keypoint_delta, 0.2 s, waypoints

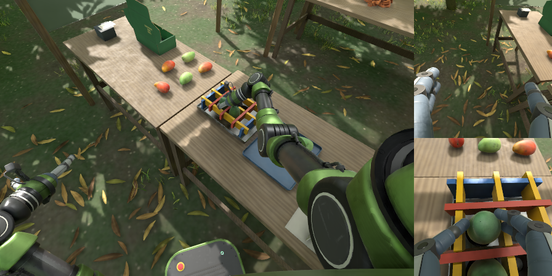R 84 760 721, -39 75 53, 70 -14 70, 41, tips 0 -29 144, 12 25 146, -12 34 146. L -489 564 247, -48 57 66, 81 0 58, 126, tips 0 75 145, 12 -74 147, -12 -74 147. Base. Head -16 57. Camera 862, 0 84 55, 100 0 0

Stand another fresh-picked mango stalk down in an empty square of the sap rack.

R501500501493500493507498506t500494501i500509500m500507500 L500500500 B500500500
